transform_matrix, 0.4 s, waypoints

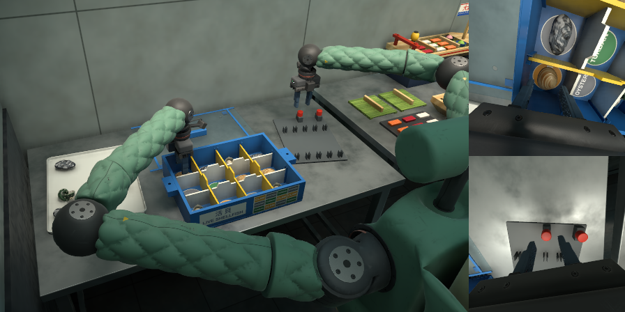R 882 -184 92, 0 0 -100, 0 -100 0, 44. L 701 393 70, 0 0 -100, -100 -2 0, 50. Base. Camera -316 689 929, 71 -34 -61, -41 -91 4
right matrix: 1.000 0.001 0.001 0.882 0.001 -1.000 -0.002 -0.184 0.001 0.002 -1.000 0.092; gripper: 0.044
left matrix: 0.023 -1.000 0.001 0.701 -1.000 -0.023 0.001 0.393 -0.001 -0.001 -1.000 0.070; gripper: 0.050
base: 0.000 0.000 0.000

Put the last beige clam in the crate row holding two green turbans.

right matrix: 1.000 0.002 0.003 0.882 0.002 -1.000 -0.001 -0.184 0.003 0.001 -1.000 0.091
left matrix: 0.023 -1.000 0.002 0.706 -1.000 -0.023 0.004 0.417 -0.004 -0.002 -1.000 0.148; gripper: 0.058
